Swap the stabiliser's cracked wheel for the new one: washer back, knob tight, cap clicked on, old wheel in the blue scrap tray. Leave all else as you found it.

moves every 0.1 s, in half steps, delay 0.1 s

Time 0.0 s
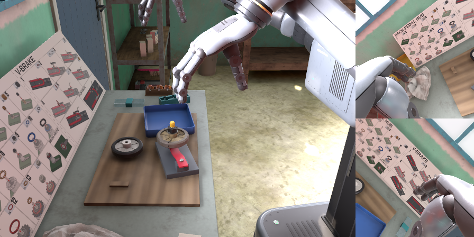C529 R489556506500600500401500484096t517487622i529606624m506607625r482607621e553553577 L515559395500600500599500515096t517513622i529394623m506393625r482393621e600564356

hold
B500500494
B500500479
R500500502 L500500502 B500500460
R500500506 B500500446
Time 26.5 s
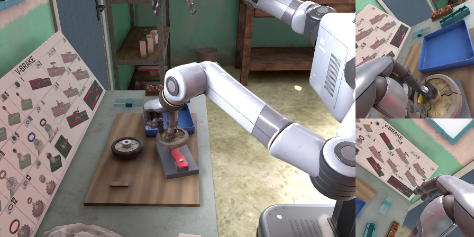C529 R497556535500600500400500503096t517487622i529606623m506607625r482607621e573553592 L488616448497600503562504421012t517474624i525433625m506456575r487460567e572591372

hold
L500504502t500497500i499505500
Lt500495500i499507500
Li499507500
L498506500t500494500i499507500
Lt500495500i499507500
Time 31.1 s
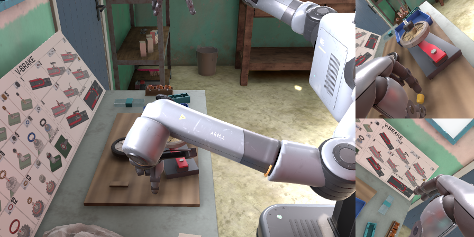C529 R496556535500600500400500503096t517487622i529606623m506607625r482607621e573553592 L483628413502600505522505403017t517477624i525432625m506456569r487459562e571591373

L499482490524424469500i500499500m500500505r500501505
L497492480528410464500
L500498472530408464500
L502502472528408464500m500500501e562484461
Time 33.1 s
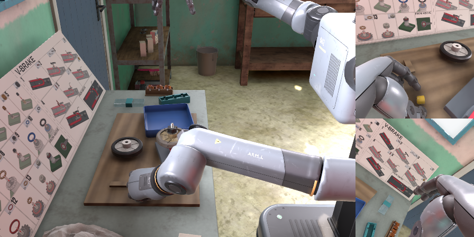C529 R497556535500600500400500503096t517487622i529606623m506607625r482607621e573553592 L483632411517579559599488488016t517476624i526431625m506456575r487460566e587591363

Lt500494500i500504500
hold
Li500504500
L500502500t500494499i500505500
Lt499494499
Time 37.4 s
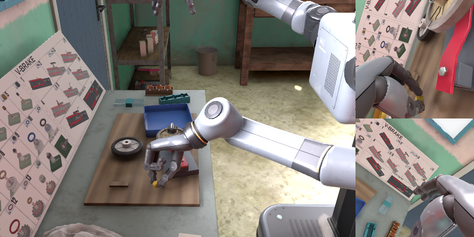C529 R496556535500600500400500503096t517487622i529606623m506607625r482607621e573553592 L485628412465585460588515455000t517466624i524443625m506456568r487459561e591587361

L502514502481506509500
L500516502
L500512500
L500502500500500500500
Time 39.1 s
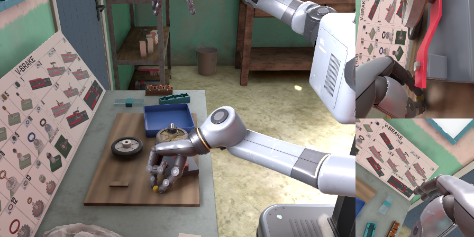C529 R497556535500600500400500503096t517487622i529606623m506607625r482607621e573553592 L485631412459578452586514450003t517468624i524443625m506456568r487459561e591589361

L500498500t500503500i500496500
L500480500t500508500i501489500m500500503r500501502
L500460500t500512500i501485500m500501505r500501504
L500454502507506490500t500516500i502483500r500501505
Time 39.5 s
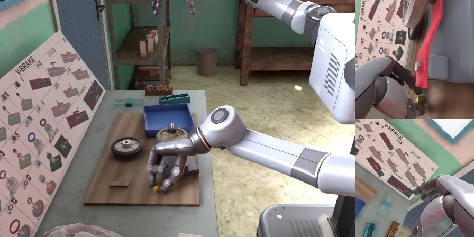C529 R496556535500600500400500503096t517487622i529606623m506607625r482607621e573553592 L485629412459578452586514450011t517473624i525435625m506456569r487459562e591587361

L502458502515512481500t500511500m500500504
L502460504519514479500r500500502
L502462506521514477500r500500501
L500464506521514475500
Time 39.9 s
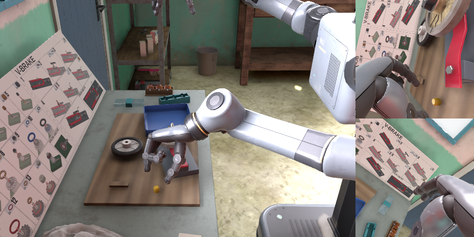C529 R496556535500600500400500503096t517487622i529606623m506607625r482607621e573553592 L486620413466587464583509444031t517486624i526421625m506456574r487460566e591577359

L500468504519512477500
L502474504519512477500
L502476502521514475500
L500480502521514475500
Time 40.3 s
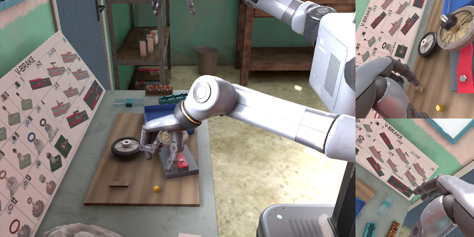C529 R496556535500600500400500503096t517487622i529606623m506607625r482607621e573553592 L486614415480596480578503437032t517486624i526421625m506456574r487460566e589572360

L500484504521514477500
L498488502521514477500
L498492500519512477500
L500494500511508485500
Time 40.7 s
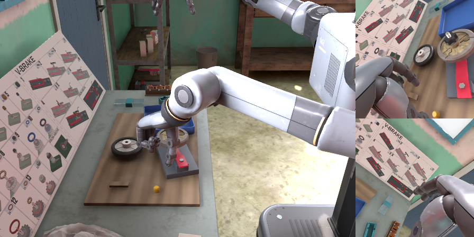C529 R496556535500600500400500503096t517487622i529606623m506607625r482607621e573553592 L487611415496600497571501430032t517486624i526421625m506456574r487460566e584573362

hold
L502500500500500500500
hold
L500500500
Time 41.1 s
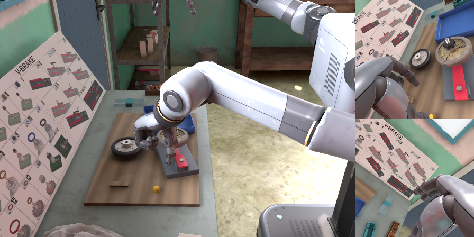C529 R497556535500600500400500503096t517487622i529606623m506607625r482607621e573553592 L487610416500600500569500428032t517486624i526421625m506456574r487460566e584573362

hold
Lt500503500i500496501m500500504
Lt500511501i501487502m500495523
Lt500520500i502482501m500471544
Lt500523498i502479498m500448544
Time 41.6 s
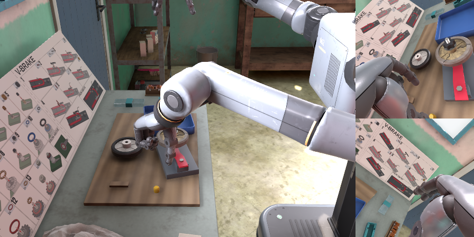C529 R496556535500600500400500503096t517487622i529606623m506607625r482607621e573553592 L487610416500600500569500428043t516493625i527412626m506455588r487460566e584573362

Li501485497m500447527
Lm500462507
Lm500481500
hold
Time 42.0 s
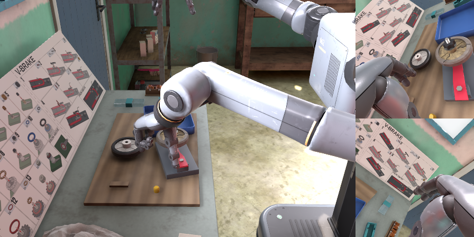C529 R496556535500600500400500503096t517487622i529606623m506607625r482607621e573553592 L487610416500600500569500428096t516511622i529395624m506401625r487460566e584573362

L500500500500506500500t500498501i500503501m500503500
L500494504500538500500t500493502i499509501m500511500
L501488510500574500500t500489502i499511501m500511500
L503484518500590500500t500487501i499511500m500511500
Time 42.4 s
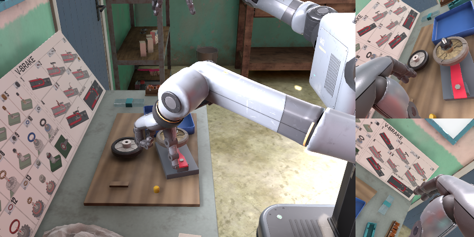C529 R497556535500600500400500503096t517487622i529606623m506607625r482607621e573553592 L487609416500600499554500416091t516509623i528402626m506401625r487460566e578576365

L504486528500594498500i499509499m500511500e425510552
L508486538500594498500i499509500m500511500
L509486549500594498500t500495499i499510500m500511500
L511490553500594500500t500491500i500505500m500505500
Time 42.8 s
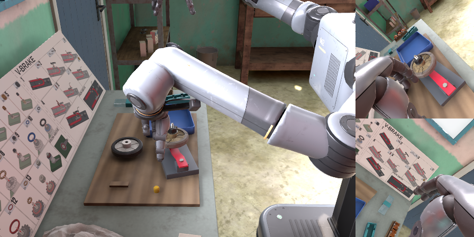C529 R496556535500600500400500503096t517487622i529606623m506607625r482607621e573553592 L488607421500600500496500400068t517497624i527413625m506413625r487460566e566578374

L509492555500594500500t500490500i500504500m500504500e432472578
L509492555498592500500t500498500m500503500e442446575
Re500498500 L511492553498590500500t501486499i499510499m500510498r500500498e454434574
L511494551500586500500t500499500i500501500m500501500r500500501e464418572
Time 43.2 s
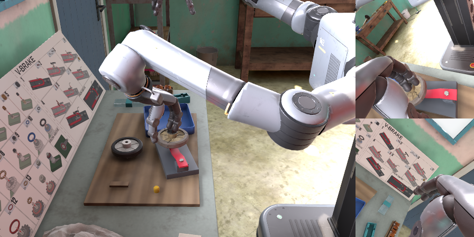C529 R496556535500600500400500503096t517487622i529606623m506607625r482607621e573553592 L490605434500600500426500432053t517489624i527419625m506420625r487460566e550569394

L510496545500582500500t500492499i500504499m500503499r500499500e474400577
L508496538500580500500t500504500i500496500m500495501r500500501e483402583
L506496536500582500500m500497500e491414592
L506498532500588502500t500504500e499428582
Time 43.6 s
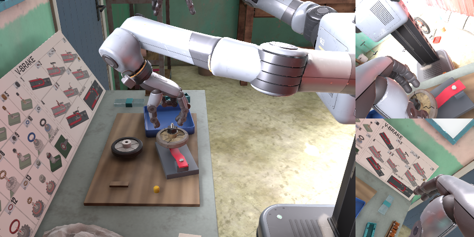C529 R496556535500600500400500503096t517487622i529606623m506607625r482607621e573552592 L492604443500600501402500481043t517483624i526423624m506423624r487460566e546553407

L505498526498590502500e505450562
L505500520498592500500i500499500e506468536
L505502516500594500500
L505502510500572500500e503496486
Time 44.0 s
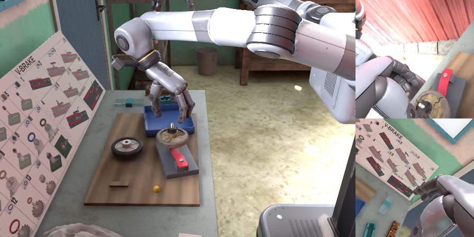C529 R496556535500600500400500503096t517487622i529606623m506607625r482607621e573552592 L494604450500600500415500553050t517486624i527420625m506420624r487460566e547541420

L504500504500534500500e501504488
hold
hold
hold
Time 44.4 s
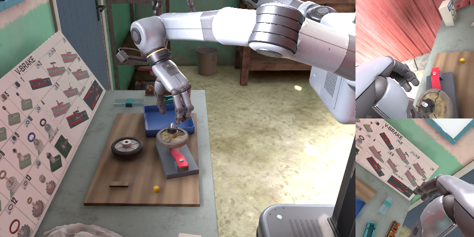C529 R496556535500600500400500503096t517487622i529606623m506607625r482607621e573553592 L494604451500600500431500572050t517486624i527420625m506420624r487460566e547541418

hold
L500518500500500500500t500497500i500503500m500503500
L498536500t500495500i500505500m500505500
L500540500t500495500
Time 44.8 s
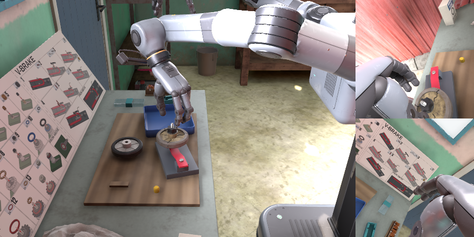C529 R497556535500600500400500503096t517487622i529606623m506607625r482607621e573553592 L494608451500600500431500572046t517484624i526422625m506422624r487460566e547543419

L502532498t500496500i500505500m500505500
L502524498t500496500i500505500m500505500
L502518498t500496500i500505500m500505500
L500512500t500496500i500505500m500505500
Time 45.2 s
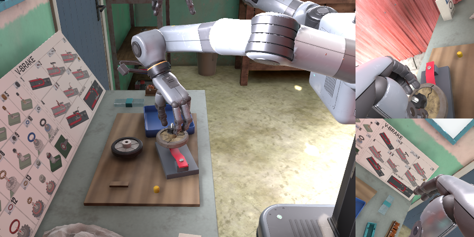C529 R496556535500600500400500503096t517487622i529606623m506607625r482607621e573553592 L494613450500600500431500572036t517480624i526428625m506428624r487460566e546545418

L500506500t500496500i500505500m500505500
L500502500t500496500i500505500m500505500
Lt500496500i500505500m500505500
Lt500495500i500505500m500505500
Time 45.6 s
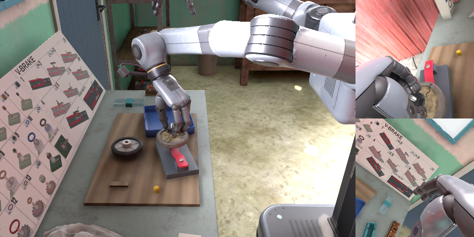C529 R496556535500600500400500503096t517487622i529606623m506607625r482607621e573553592 L494614450500600500431500572025t517475624i525434625m506434625r487460566e546546418

Lt500495500i500505500m500502500
Lt499500500i500501500m500501500
Lt501485496i499507498m500507497r500500499
Lt503471489i499514495m500515494r500500497
Lt503470489i499514495
Lt503471489i499515495m500516493r500500497
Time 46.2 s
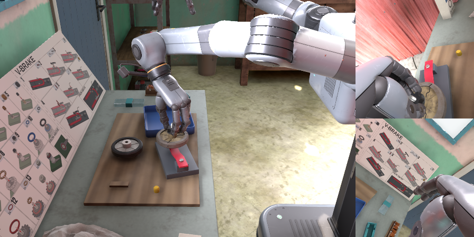C529 R496556535500600500400500503096t517487622i529606623m506607625r482607621e573553592 L494614450500600500431500572018t517471623i525438624m506436625r487460564e546546418

Li499514495r500500497
Lr500500497
Lr500500497
L502500502500498500500
L502500500500490500500r500499497
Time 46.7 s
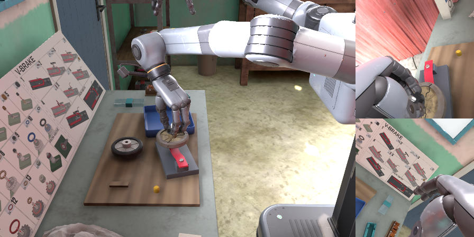C529 R496556535500600500400500503096t517487622i529606623m506607625r482607621e573553592 L494614450500600500431500572018t517471623i525438624m506436625r487460560e546546418

L502500500500482500500t503470488i499515495m500517493
L502500500500474500500t504466485i499516493m500518491
L504500500500468500500t506462482i499518492m500521490r500499499
L504500500500462500500t507460481i498519492m500522489r500499499
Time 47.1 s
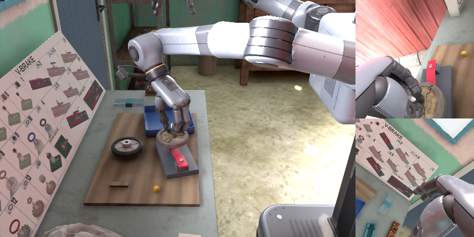C529 R496556535500600500400500503096t517487622i529606623m506607625r482607621e573553592 L494614450500600500421500561018t515471623i525439624m506436625r487459558e545547418

L504498502500454500500r500499499e498502504
L504498502500442500500t510460481i499518493r500499499
L504500502500432500500
L502500502502420500500e503500480
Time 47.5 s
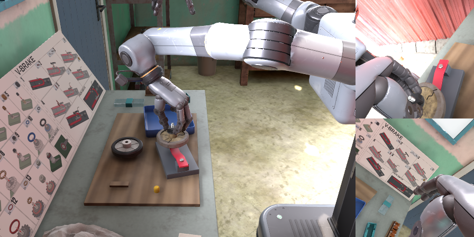C529 R496556535500600500400500503096t517487622i529606623m506607625r482607621e573553592 L495614450500600500404500528017t512471623i525439624m506436624r486457557e545549417

L502500502500410500500
L502500502500402500500
L500500502502398500500
L500500500502398500500t506464484i499517494m500519491e533512404
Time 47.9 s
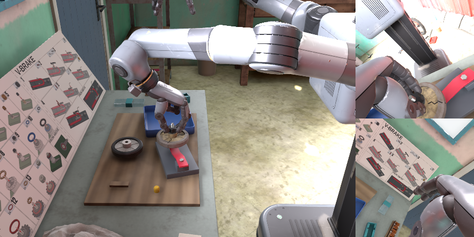C529 R497556535500600500400500503096t517487622i529606623m506607625r482607621e573553592 L495614450500600500408500461017t518471623i525439624m506436624r486457556e548547406

L500500500500398500500t506461481i498519492m500521489e542526392
L498500500500396500500t505461481
L498500500500396502500
L498500500500396502500
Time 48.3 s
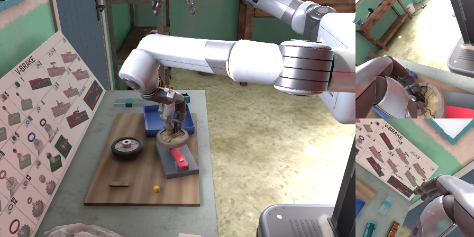C529 R497556535500600500400500503096t517487622i529606623m506607625r482607621e573553592 L495614451500600500461500408017t519470623i525438624m506436624r486457556e559548386

L496500500500400502500e563460451
L496500498500408500500
L494500498500412502500e547448485
L494500498498422502500
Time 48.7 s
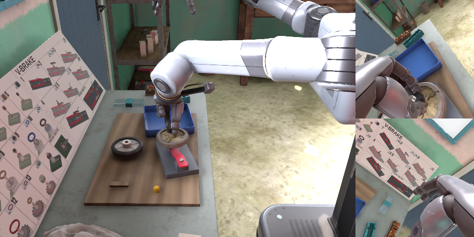C529 R497556535500600500400500503096t517487622i529606623m506607625r482607621e573553592 L495614451501600500532500405017t519470623i525438624m506437624r486457556e570539378

L496500498500434502500
L494500496500440502500t502462482m500521490
L496500496498442500500e511472511
L496500498498440500500e504506492
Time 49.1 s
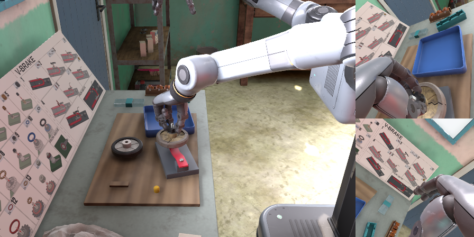C529 R497556535500600500400500503096t517487622i529606623m506607625r482607621e573553592 L495614451500600501573500432017t519471623i525438624m506437624r486457556e575531380

L496500498498434502500e497530482
L496500496500428502500
L494500496500416500500
L496500496500404500500
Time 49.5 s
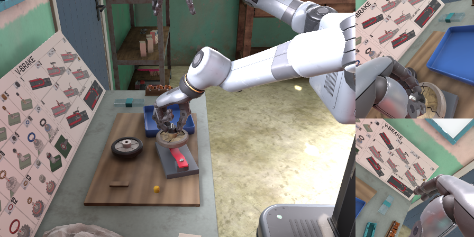C529 R497556535500600500400500503096t517487622i529606623m506607625r482607621e573553592 L495614452500600501597500476017t518471623i525438624m506436625r486457556e572535380

L496500496498398500500e453482559
L496498494498396500500
L496498494498396500500e449482581
L498500494500396500500
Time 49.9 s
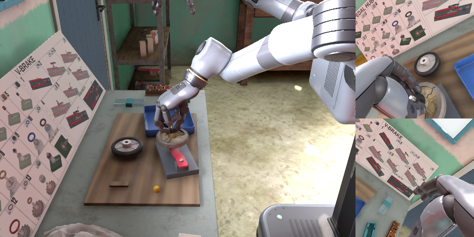C529 R497556535500600500400500503096t517487622i529606623m506607625r482607621e573553592 L494614451500600500592500540017t518471623i525439624m506437625r486457556e564532390

L500498494500396500500e455496584
L500500494498396498500
L500500494498396498500e465506582
L502498496500396498500
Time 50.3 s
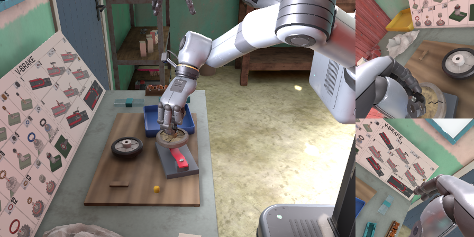C529 R496556535500600500400500503096t517487622i529606623m506607625r482607621e573553592 L494614451500600500529500596017t518471623i525439624m506437625r486457556e553532411

L504500496500396498500e480508575
L504500496500402498500e488498577
L504498498500436500500
L502498498500474500500t503461481
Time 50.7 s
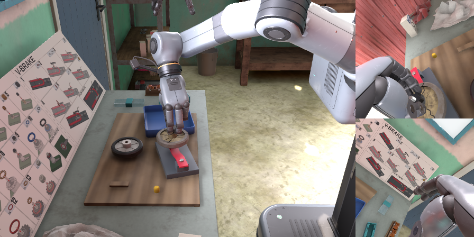C529 R496556535500600500400500503096t517487622i529606623m506607625r482607621e573553592 L494614450500600500464500593017t518471623i525439624m506437625r486457556e550533423

hold
hold
L502498500500510500500t502468487i499515495m500517492
L502498500500516500500t500487496i500506498m500507497
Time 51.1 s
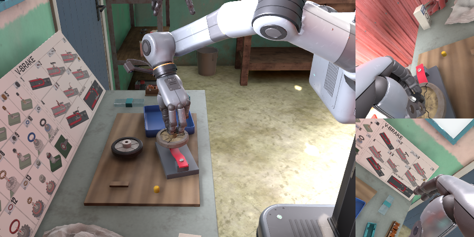C529 R496556535500600500400500503096t517487622i529606623m506607625r482607621e573552592 L494614450500600500454500589017t517471623i525439624m506437625r486457556e550533425

L500498500500512500500t500501500i500499500m500499500
L500500502502506500500t500501500
L498500502502506500500t500501500i500498500m500498500
L498500502500512500500t500501500i500498500m500498500
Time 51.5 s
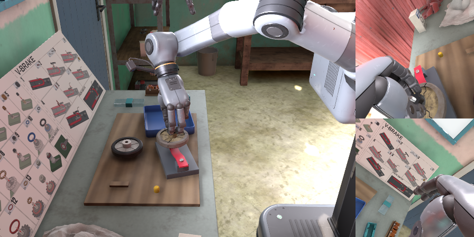C529 R496556535500600500400500503096t517487622i529606623m506607625r482607621e573552592 L494614450500600500460500592022t517474624i525437625m506435625r486457556e550533424

L500500502500536500500t500504500i500496500m500495500r500500501e510482495
L500500500500562500500t500506500i501492500m500492500r500501505
L502498500500586500500t500505500m500494499
L502498500500600500500t500502500m500498500r500501505
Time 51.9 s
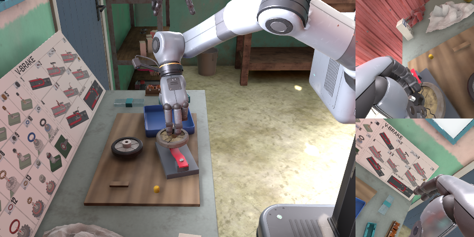C529 R496556535500600500400500503096t517487622i529606623m506607625r482607621e573552592 L494614451500600500493500600032t517478624i526431625m506428625r487458559e554528420

L502500500500606500500r500501505e538470436
L502500500502606500500m500501500r500501505
L502500502502606500500r500501504
L502500500500606500500e542516398
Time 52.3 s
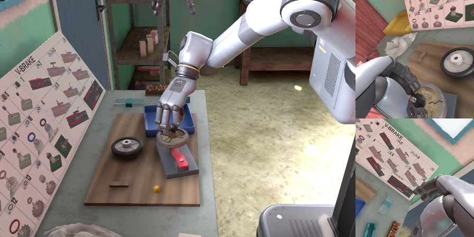C529 R496556535500600500400500503096t517487622i529606623m506607625r482607621e573553592 L494614451500600500567500575035t517479624i526428625m506428625r487459565e562524403

L502500498500606500500
L502500498502606500500e546548394
L502502498502606500500
L500502496502602500500
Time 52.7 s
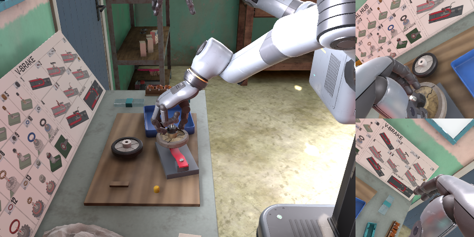C529 R496556535500600500400500503096t517487622i529606623m506607625r482607621e573553592 L495614451500600499600500504034t517479624i526428625m506428624r487460567e571532382

L498500496502588500500
L496500496502570498500
L496498496500562498500
L498498498500562500500e496516494
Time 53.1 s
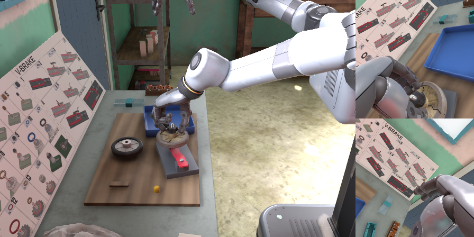C529 R496556535500600500400500503096t517487622i529606623m506607625r482607621e573553592 L495614451501600500583499445034t517479624i526428625m506428624r487460567e575533379

L498500500500562502500e489542483
L500502498500562500500e481558481
L500500496500568498500
L500500496500580498500
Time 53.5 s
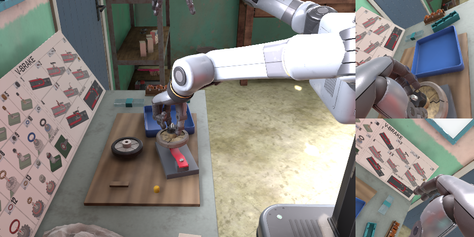C529 R496556535500600500400500503096t517487622i529606623m506607625r482607621e573552592 L495614451500600500550500413034t517479624i526428625m506428624r487460567e571543376

L502500500500590500500
L502500502500598500500
L500502500500604500500
L500502500500608498500e432536572
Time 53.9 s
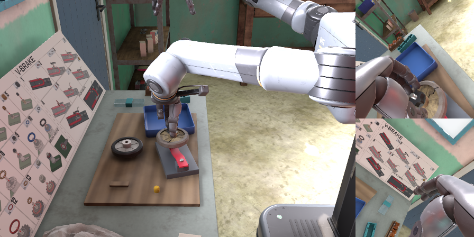C529 R496556535500600500400500503096t517487622i529606623m506607625r482607621e573552592 L495614450499600500494500400034t517479624i526428625m506428624r487460567e563550380

L500502500498610498500
L500498502498608500500e441520591
L500500500498608500500
L500500498496608502500e461510584
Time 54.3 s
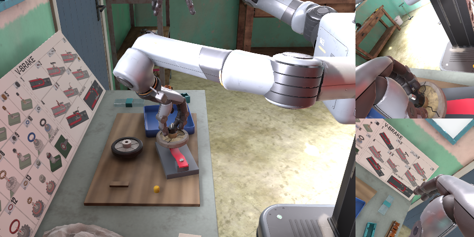C529 R496556535500600500400500503096t517487622i529606623m506607625r482607621e573553592 L495614451500600502418501443034t517479624i526428625m506428624r487460567e548558401

L500500500496608502500e474500575
L498498500496608502500e484470571
L498498500496608502500e495450560
L498496500496608502500e502448542
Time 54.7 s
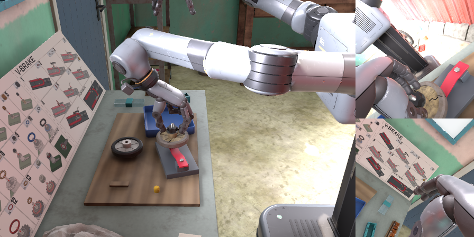C529 R496556535500600500400500503096t517487622i529606623m506607625r482607621e573553592 L495614451501600502400500510034t517479624i526428625m506428624r487460567e544557412

L498496500496604502500e507460516
L498498498496568502500
L500498498498526502500
hold
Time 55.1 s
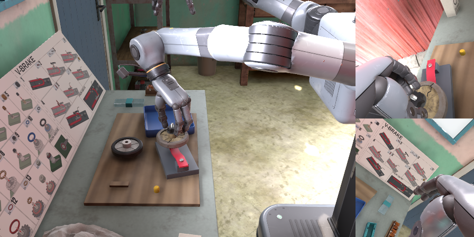C529 R497556535500600500400500503096t517487622i529606623m506607625r482607621e573552592 L495614451501600500430500571034t517479624i526428625m506428624r487460567e545549417

hold
L500500500498492500500t500498500i500502500m500502500
L500500498498484500500t500495500i500504500m500505500
L502500498500488500500i500504500
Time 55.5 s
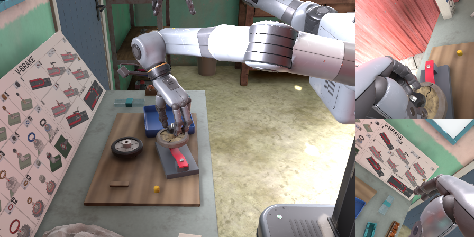C529 R497556535500600500400500503096t517487622i529606623m506607625r482607621e573553592 L494614451500600500428501569033t517478624i526429625m506429624r487460567e545549417

L502500498t500496500i500505500m500505500
L502500498500494500500t500499500i500505500m500505500
L502500498500486500500t500501500i500505500m500505500
L502500498500464500500i500505500m500505500
